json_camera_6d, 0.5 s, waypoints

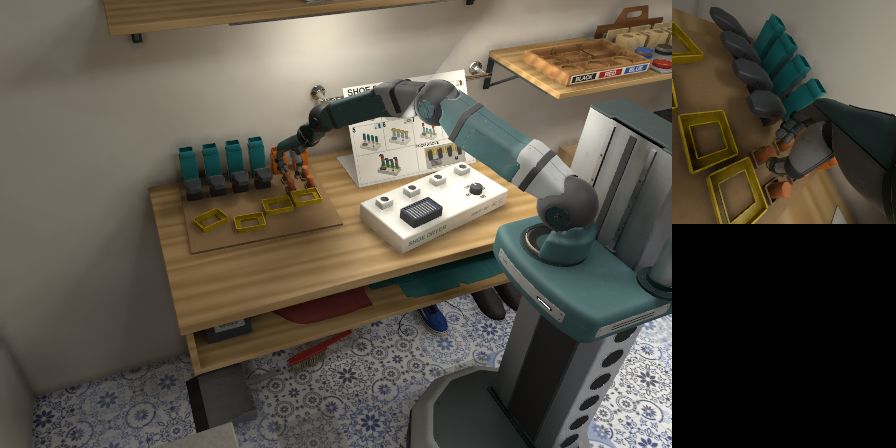R -134 -153 1601, -1 78 62, -77 -40 49, 33, tips 15 23 124, 23 71 126, 7 71 125. Base. Camera 1751, 1 -78 -62
{"arm": {"position": [-0.134, -0.153, 1.601], "rotation": [-0.633, 0.474, -0.612, -0.774, -0.400, 0.490], "gripper": 0.033, "thumb": [0.015, 0.023, 0.124], "index": [0.023, 0.071, 0.126], "middle": [0.007, 0.071, 0.125]}, "base": [0.000, 0.000, 0.000]}

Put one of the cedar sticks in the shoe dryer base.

{"arm": {"position": [-0.135, -0.131, 1.618], "rotation": [-0.636, 0.469, -0.612, -0.771, -0.405, 0.491], "gripper": 0.034, "thumb": [0.015, 0.022, 0.124], "index": [0.024, 0.071, 0.126], "middle": [0.007, 0.072, 0.125]}, "base": [0.000, 0.000, 0.000]}
